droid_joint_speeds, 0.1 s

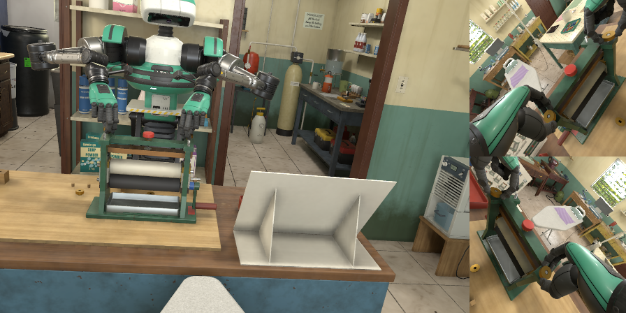R joints 79 48 -76 99 68 -63 25, 546 -130 278, 0 -1 -100, 89 45 0, 19, tips 14 29 124, 24 64 125, 6 63 125, -9 40 61, -20 40 55. L joints 74 45 -69 100 60 -70 33, 543 120 280, 0 1 -100, -93 36 0, 20, tips 16 -30 124, 23 -64 125, 6 -65 124, -9 -40 58, -21 -40 53. Torso joints 426. Base. Camera 1789 88 630, -94 14 -31, 11 99 12

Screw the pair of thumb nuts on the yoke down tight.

[0.05, -0.42, -0.09, 0.07, -0.92, -1.19, 2.19, 0.95, -0.001, -0.028, 0.012, 0.003, 0.011, 0.011, 0.002, 0.009, 0.010, -0.004, -0.001, -0.016, -0.003, -0.001, -0.013, -0.08, -0.16, 0.25, -0.72, 1.41, -0.04, -2.77, 0.95, 0.000, 0.000, 0.000, 0.000, 0.000, 0.000, 0.000, 0.000, 0.000, -0.004, -0.008, -0.010, 0.000, 0.000, 0.000, 0.001, 0.000, 0.000, 0.00]
